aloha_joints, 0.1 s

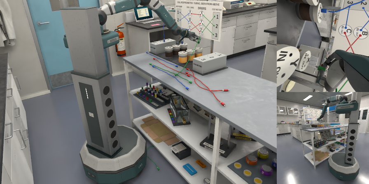R joints 35 69 72 -30 -64, 692 -467 959, 22 -81 -54, 98 20 10, 1, tips 18 35 106, 19 58 107, 7 45 63. Torso joints 762. Base. Camera -1040 -1136 1437, 71 55 -44, 58 -81 -8
[0.606, 1.213, 1.264, -0.525, -1.120, 0.01, 0.018, 0.035, 0.106, 0.019, 0.058, 0.107, 0.007, 0.045, 0.063, 0.762, 0.000, 0.000, 0.000]

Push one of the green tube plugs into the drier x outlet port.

[0.614, 1.264, 1.207, -0.530, -1.198, 0.00, 0.020, 0.050, 0.098, 0.022, 0.044, 0.099, 0.007, 0.045, 0.063, 0.762, 0.000, 0.000, 0.000]
